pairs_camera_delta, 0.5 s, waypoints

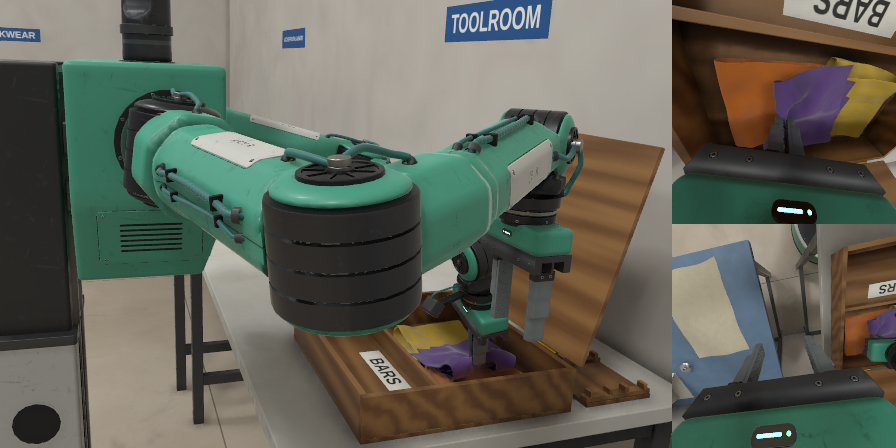R 213 112 759, -3 97 24, -31 -24 92, 60. L 240 223 1093, 8 85 52, -26 -48 84, 4. Base. Camera 1378, 4 -97 -24

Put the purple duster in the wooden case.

R: position x=+0 y=+0 z=+0 | L: position x=-13 y=+0 z=+0 rotation rx=+1.6 ry=+7.8 rz=+1.5 grip=+2 | base forward=+0 left=+0 turn_left=+0.0
